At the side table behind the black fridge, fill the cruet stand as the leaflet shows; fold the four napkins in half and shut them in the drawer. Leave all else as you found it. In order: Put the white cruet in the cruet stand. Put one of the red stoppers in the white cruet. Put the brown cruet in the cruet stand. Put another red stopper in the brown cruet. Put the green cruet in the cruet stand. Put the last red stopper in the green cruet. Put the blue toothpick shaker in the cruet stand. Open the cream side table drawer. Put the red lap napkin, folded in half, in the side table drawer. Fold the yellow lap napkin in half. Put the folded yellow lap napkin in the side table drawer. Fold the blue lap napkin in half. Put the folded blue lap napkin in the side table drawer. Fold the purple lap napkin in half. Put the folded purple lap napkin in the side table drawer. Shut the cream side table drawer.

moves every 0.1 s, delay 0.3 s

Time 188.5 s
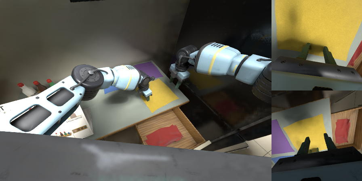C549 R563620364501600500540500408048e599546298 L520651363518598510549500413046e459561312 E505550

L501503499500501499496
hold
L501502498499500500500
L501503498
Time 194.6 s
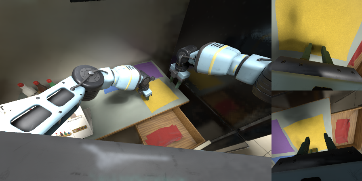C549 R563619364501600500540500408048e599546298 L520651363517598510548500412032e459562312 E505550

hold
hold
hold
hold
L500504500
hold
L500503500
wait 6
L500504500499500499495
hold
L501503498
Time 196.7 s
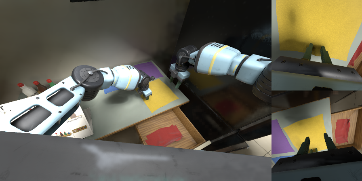C549 R563619364501600500540500408048e599546298 L520651363518598510548500413023e459562312 E505550

L501503498499501500495
hold
L501504498499500500496
hold
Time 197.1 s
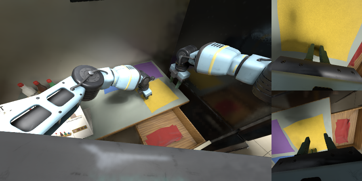C549 R563619364501600500540500408048e599546298 L520651363518598510549500413014e459562311 E505550

L501503497499500499497
hold
hold
L501504498
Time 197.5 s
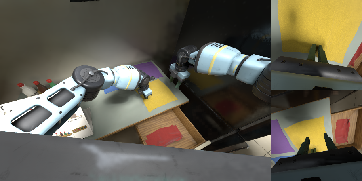C549 R563619364501600500540500408048e599546298 L520651363518598510549500413006e459562312 E505550

L501504498500501500495
hold
L500503498499500500500
hold
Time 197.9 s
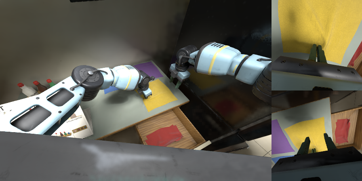C549 R563619364501600500540500408048e599546298 L520651363518598510549500413002e459562312 E505550

hold
L500504498
hold
hold
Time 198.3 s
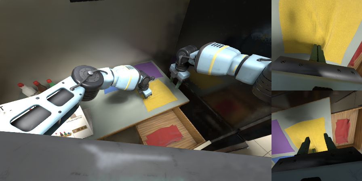C549 R563619364501600500540500408048e599546298 L520651363518598510549500413002e459562312 E505550

R498501501 L499502497
R496502501 L498500496
R493503501 L495496495500501501500
R490504501 L491493494500501501500
R486506501 L487494492499502502500
R484507501 L483498490498502503500
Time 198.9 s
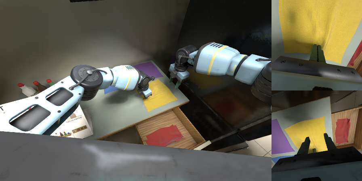C549 R562620364501600500540500408048e597546298 L519651362518598510548500412002e457560312 E505550

R485507501 L482500490497502504500
R485507501 L482500490497502504500
R484507501 L482501489498502505500
R484507501500500501500 L481501490498502505500e486497503
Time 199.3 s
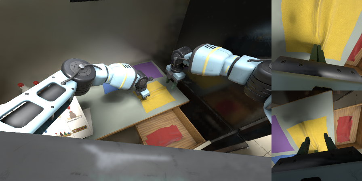C549 R556622364501600500540500408048e593548300 L513649358515599508546500411002e451556314 E505550

R484507502 L482500490498502504500e485498502
R484508502 L481501490498502504500
R484505502 L482499491498502504500
R485507501 L482502489497502504500
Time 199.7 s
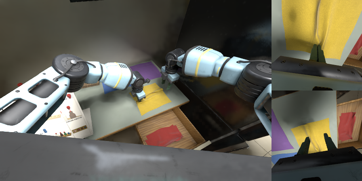C549 R549625365500600500540500408048e588550301 L505649354508600504544500410002e445554315 E505550

R487506501 L484501491498502504500
R489505501 L487500493498502503500
R492504500 L491500495499501502500
R495503500 L494500496499501502500
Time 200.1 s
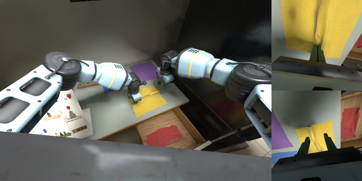C549 R542628365500600500540500408048e582552303 L497649349503600501541500409002e440552316 E505550

R498501501
hold
hold
hold
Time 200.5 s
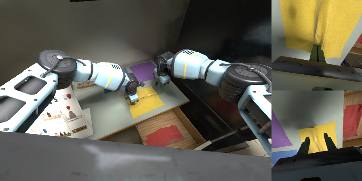C549 R539629366500600500540500408048e580553303 L494649347499600499539500408002e439551316 E505550

hold
hold
L500501499
hold
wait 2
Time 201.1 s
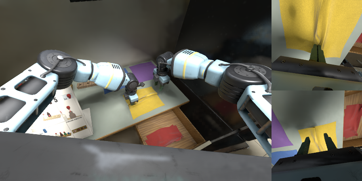C549 R539629366500600500540500408048e580553303 L494649347499600499539500408002e439551316 E505550

R499506500
R497512501500500500511
R495522501
R494529502499501500507
R495533502
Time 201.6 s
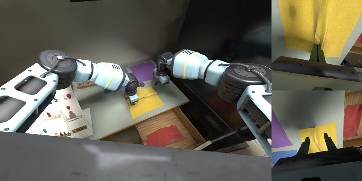C549 R539631366500600500540500408049e578555303 L494649347499600499539500408002e439551316 E505550

R496531501500500499500
R499524501
R500516500
hold
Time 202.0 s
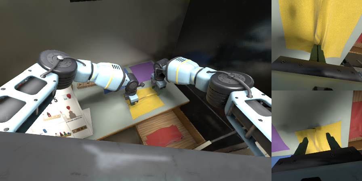C549 R536643366500600499539499408062e570563303 L494649347499600499539500408002e439551316 E505550

R500502500
hold
hold
hold
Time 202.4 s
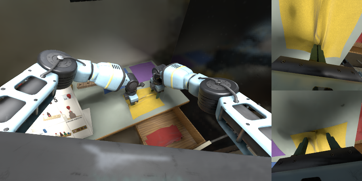C549 R536649366500600499540499408062e568566302 L494649347499600499539500408002e439551316 E505550

R500501500
R500502500
R500503500
R500503500
hold
R500502500
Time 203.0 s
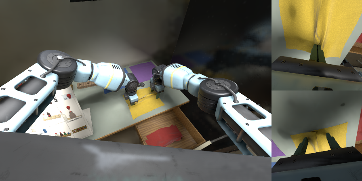C549 R536650366501600499540499408062e567567302 L494649347499600499539500408002e439551316 E505550

R500503500
R500503500
R500502500
R500502500
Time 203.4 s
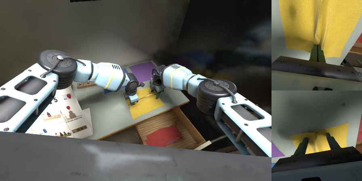C549 R536651367501600499539499408062e567567302 L494649347499600499539500408002e439551316 E505550

hold
hold
R500500500
hold
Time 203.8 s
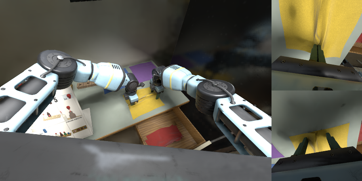C549 R536652366500600499540499408062e566568302 L494649347499600499539500408002e439551316 E505550

R500500500500500500508
R500501500
R500502500
R500503500
R500503500500500500508
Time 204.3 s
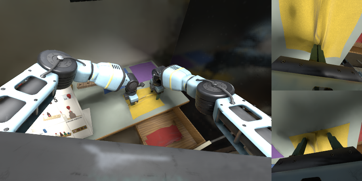C549 R536652367500600499540499408070e566568302 L494649347499600499539500408002e439551316 E505550

hold
R500503499500500500509
hold
R500502499500500500508
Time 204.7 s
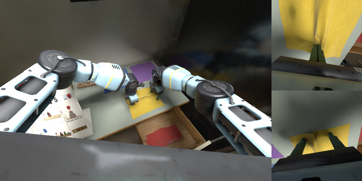C549 R536652367500600500540500408078e566568302 L494649347499600499539500408002e439551316 E505550

hold
R501502500500500500508
hold
R500502499500500500509
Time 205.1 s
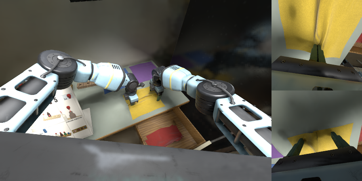C549 R536652367500600500539500408094e566568302 L494649347499600499539500408002e439551316 E505550

hold
R500503500
hold
hold
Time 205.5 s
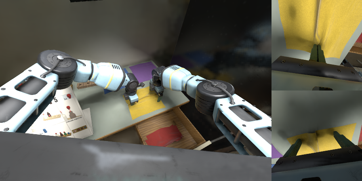C549 R536652367501600500539500408110e566568302 L494649347499600499539500408002e439551316 E505550

hold
R501494499
R501485499500499501500
R501479500
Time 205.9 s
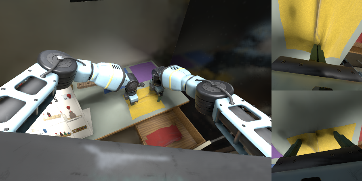C549 R536652367501600500539500408110e566568302 L494649347499600499539500408002e439551316 E505550

R501481499
R501488499
hold
hold
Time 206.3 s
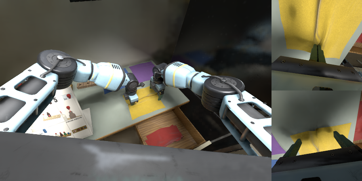C549 R537645366500600500540500408110e572563303 L494649347499600499539500408002e439551316 E505550

hold
R499501499500500500493
R499502498500500500476
R500504497
R500505497500500500460
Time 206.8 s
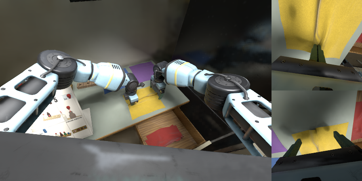C549 R537644366500600500540500408110e573562303 L494649347499600499539500408002e439551316 E505550

R500506496500501500460
R500506496500501500467
R499507498
R499508499
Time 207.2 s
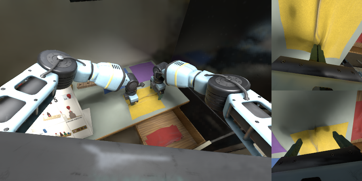C549 R536645365500600500540500408090e573563302 L494649347499600499539500408002e439551316 E505550

R499508499
R500506500
R500504500
R500503500
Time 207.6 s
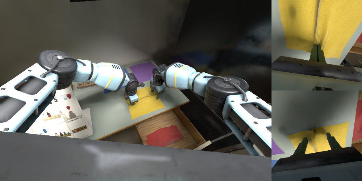C549 R536648364500600500540500408065e573565302 L494649347499600499539500408002e439551316 E505550

hold
hold
hold
R500501500
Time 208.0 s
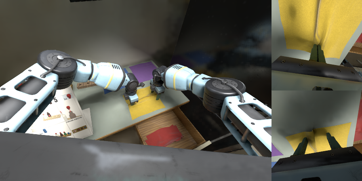C549 R536650364500600500540500408065e572566302 L494649347499600499539500408002e439551316 E505550

R500502500
R500503500
R500504500
R500504500
R500504500
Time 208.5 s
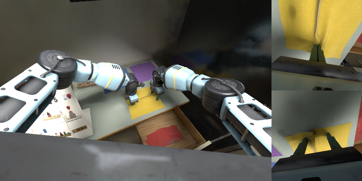C549 R536651364500600500540500408065e572566302 L494649347499600499539500408002e439551316 E505550

R500503500
R500504500
hold
R500504500500500500497
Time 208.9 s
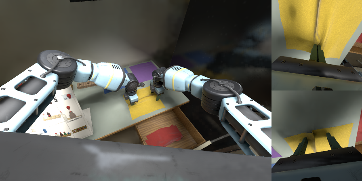C549 R536652364500600500539500408065e571567302 L494649347499600499539500408002e439551316 E505550

R500504500500500500490
hold
R500504499500500501509
hold
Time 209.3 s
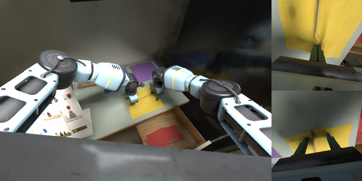C549 R536652364500600500539500408055e570567302 L494649347499600499539500408002e439551316 E505550

hold
hold
hold
hold
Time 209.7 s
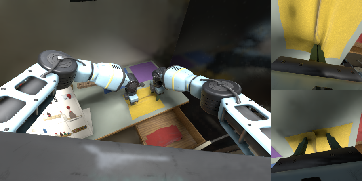C549 R536652364500600500539500408064e570567302 L494649347499600499539500408002e439551316 E505550

hold
R501504499500500500494
hold
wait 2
R500503499500500500493
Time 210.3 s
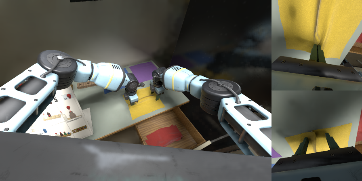C549 R536652364500600500539500408058e570567302 L494649347499600499539500408002e439551316 E505550

hold
R500504500
hold
R500503500500500501493
hold
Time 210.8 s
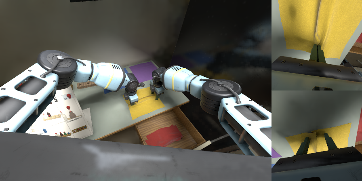C549 R536652364500600500539500408052e570567302 L494649347499600499539500408002e439551316 E505550

R500504500
hold
R500504500500500500493
hold
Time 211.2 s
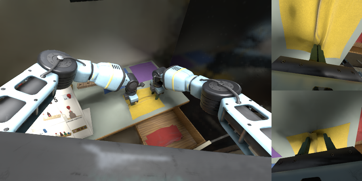C549 R536652364500600499539500408045e570567302 L494649347499600499539500408002e439551316 E505550

hold
hold
R501503500500499500493
hold
R501504500500500500500
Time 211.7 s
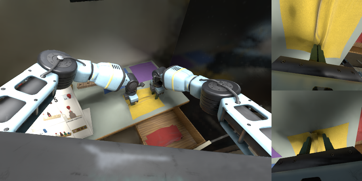C549 R536652364500600499539500408039e570567302 L494649347499600499539500408002e439551316 E505550

hold
R501504499500500500494
hold
hold
hold
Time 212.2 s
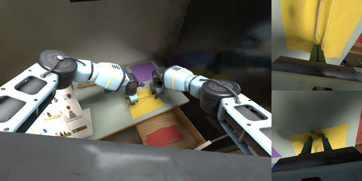C549 R536652364500600500540500408027e570567302 L494649347499600499539500408002e439551316 E505550

R501503500500500500493
hold
R501504500
hold
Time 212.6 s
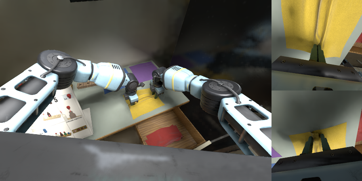C549 R536652364500600500540500408020e571567302 L494649347499600499539500408002e439551316 E505550

R501504499500500500493
hold
hold
hold
R501504500500500500494
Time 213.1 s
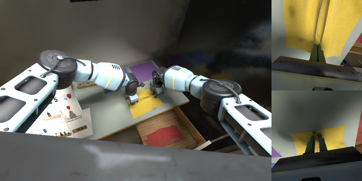C549 R536652364500600500540500408014e571567302 L494649347499600499539500408002e439551316 E505550

hold
hold
hold
R501503499500500500494
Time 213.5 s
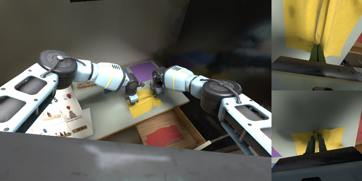C549 R536652364499600500540500408013e571567302 L494649347499600499539500408002e439551316 E505550

hold
R501504500499500500495
R500504500499500500495
R500504500500500500495
hold
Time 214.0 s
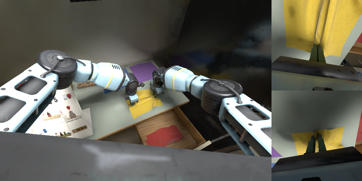C549 R536652364499600500540500408010e571567302 L494649347499600499539500408002e439551316 E505550

R501504499 L500501501500500500500
hold
hold
L500500500
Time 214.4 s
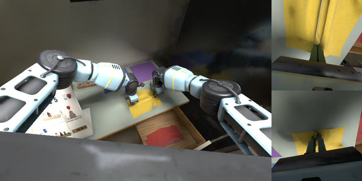C549 R536652364499600500540500408010e571567302 L494649347499600499539500408002e439551316 E505550

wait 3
R501501499 L500498500
R501498499 L500495500
R501493500 L500491500
R500487500500500499500 L500488500
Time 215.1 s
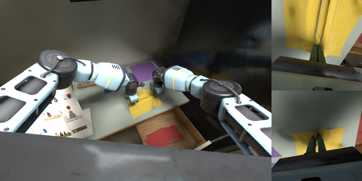C549 R536652364499600500540500408009e571567302 L494649347499600499540500408002e439551316 E505550

R500483499 L500485500
R501480499 L500483499
R502479499 L500482499500500500500
R502479499 L501481499
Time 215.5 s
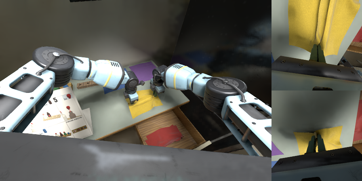C549 R536647364500600500540500408009e574564302 L494644347499600500540500408002e437547316 E505550

R503480497 L503482497
R503480496 L504482496
R505481496 L504483495500500500500
R505481495 L504483495
